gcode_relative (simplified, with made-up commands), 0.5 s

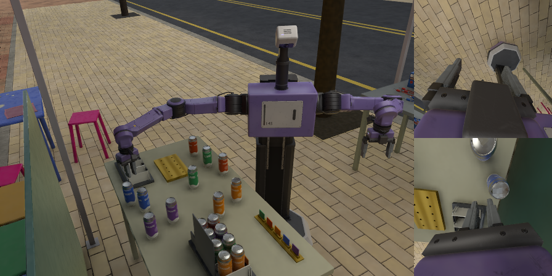R 401 -725 154, 1 0 -100, 77 -64 0, 21. L 349 390 231, 0 0 -100, 0 -100 0, 94. Base. Camera 1646 -188 1057, -86 -11 -49, -9 99 -6

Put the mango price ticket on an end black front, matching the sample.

T1 G91 G1 X-0.1 Y0.0 Z0.4 A0.1 B0.0 C0.4 S20.6
M100 (base) 56.8 7.7 15.9
